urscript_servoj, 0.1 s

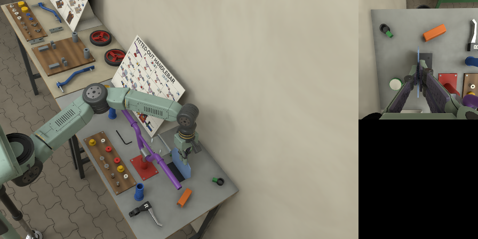R joints -20 104 85 74 72 90 35, 794 -230 126, 0 -18 -98, -100 1 0, 3. Torso joints 600. Base. Camera 248 -700 1263, 44 45 -78, 81 -56 14
servoj([-0.3495, 1.8116, 1.4826, 1.2939, 1.2620, 1.5723, 0.6074])
rq_move(249)
set_torso([0.600])
set_base([0.000, 0.000, 0.0000])

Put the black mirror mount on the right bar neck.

servoj([-0.3480, 1.7891, 1.4991, 1.2931, 1.2717, 1.5597, 0.6140])
rq_move(255)
set_base([0.000, 0.000, 0.0003])
